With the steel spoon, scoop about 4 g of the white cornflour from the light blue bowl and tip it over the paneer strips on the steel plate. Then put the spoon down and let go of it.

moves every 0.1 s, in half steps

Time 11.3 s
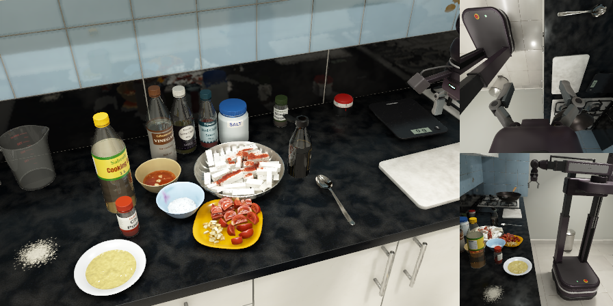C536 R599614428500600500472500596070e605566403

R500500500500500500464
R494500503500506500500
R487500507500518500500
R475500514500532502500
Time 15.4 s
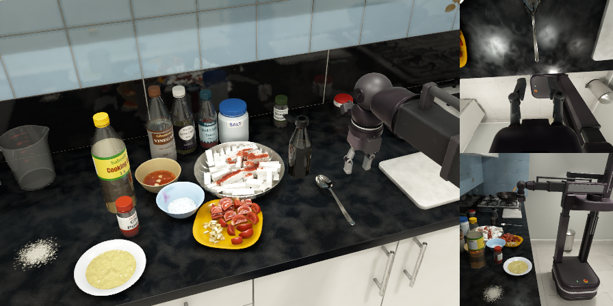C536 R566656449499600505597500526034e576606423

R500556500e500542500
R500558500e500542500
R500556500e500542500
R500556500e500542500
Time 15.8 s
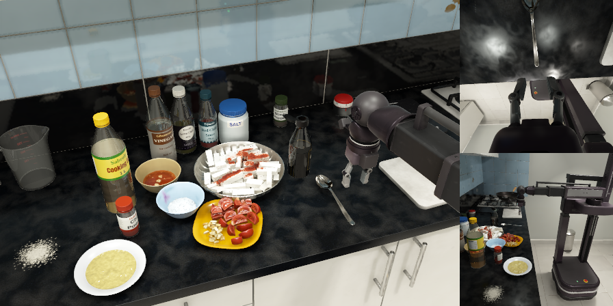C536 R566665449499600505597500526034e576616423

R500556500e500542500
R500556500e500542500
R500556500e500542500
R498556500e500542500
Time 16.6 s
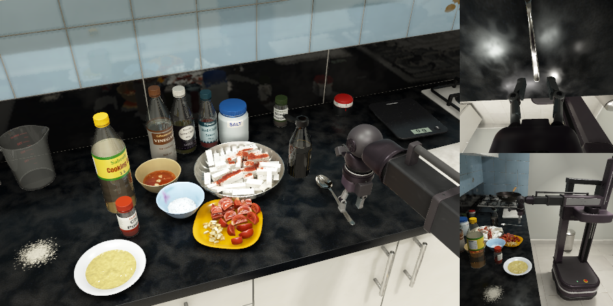C536 R566686449499600505597500526034e576636423

R500518500e500518500
hold
hold
R497498508506500503490
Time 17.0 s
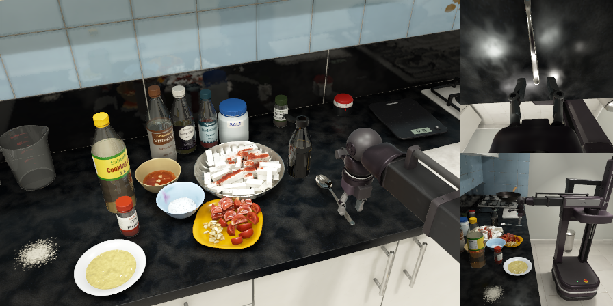C536 R566687449499600505597500526034e576638423

R494498520512500503500
R491496529518498504500
R488494537521498506500
R489494531518498506500
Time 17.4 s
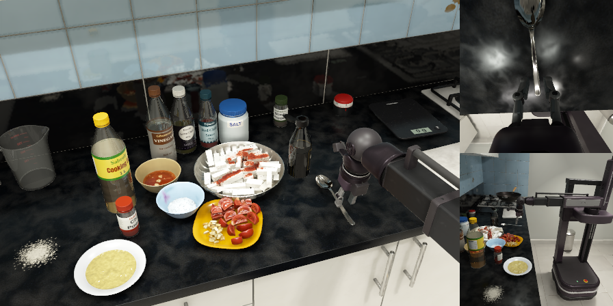C536 R564686456495598519596500527024e576638423

R494496521514500503500
R497498512
hold
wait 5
R500502500
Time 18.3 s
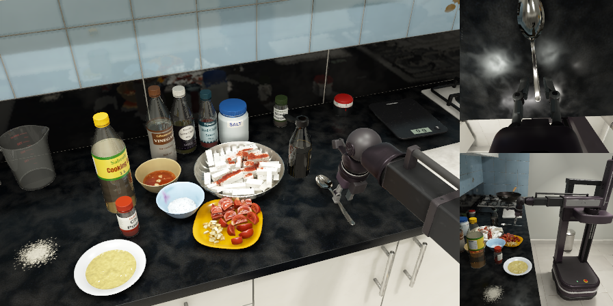C536 R563686458494597523596500527024e576638423

R500504500
R500506500
R498506500
R498506500
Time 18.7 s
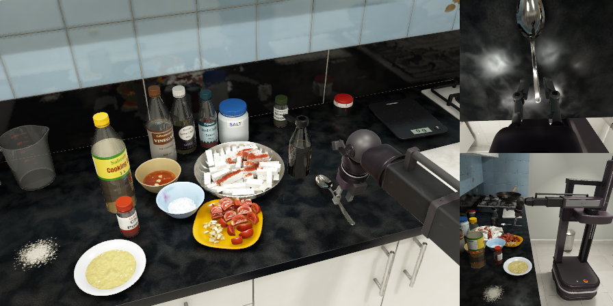C536 R563687458494597523596500527024e576639423

R500506500
R500508500
R500508500
R500510500
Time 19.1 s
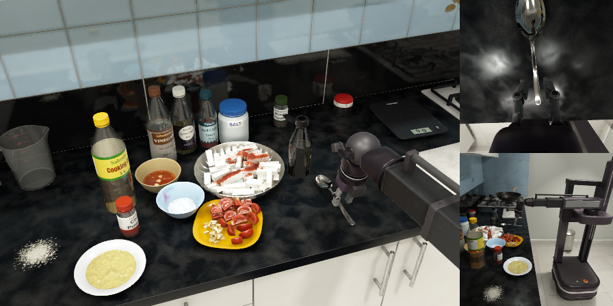C536 R563689458494597523596500527024e576641423

R500510500
R500510500
R500508500
R500510500
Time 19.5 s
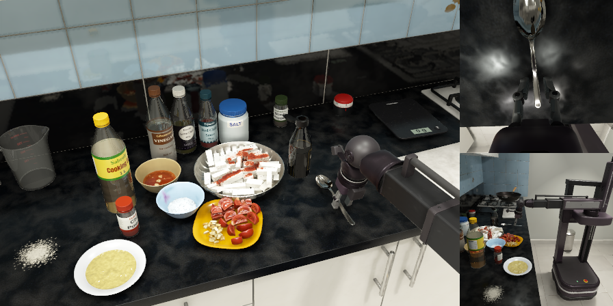C536 R563691458494597523596500527024e576643423

R500510498
R498510498
R498510500
R500500500e500500500
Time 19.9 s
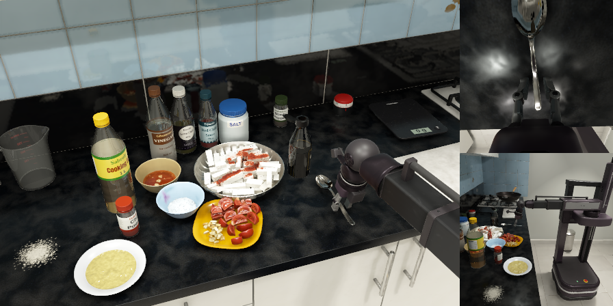C536 R563692458494597524596500527024e576645423

hold
hold
hold
hold
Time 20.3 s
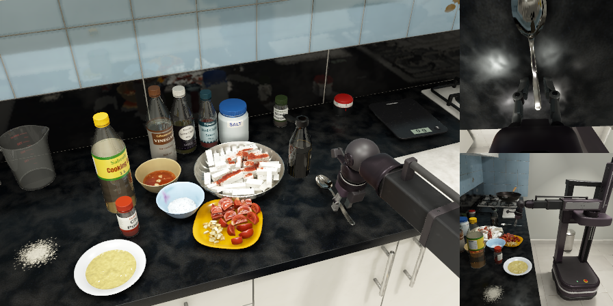C536 R563692458494597523596500527024e576645423

R500498500504500500500
R500496500506500503490
R500496498506500503476
R500498498502500500500
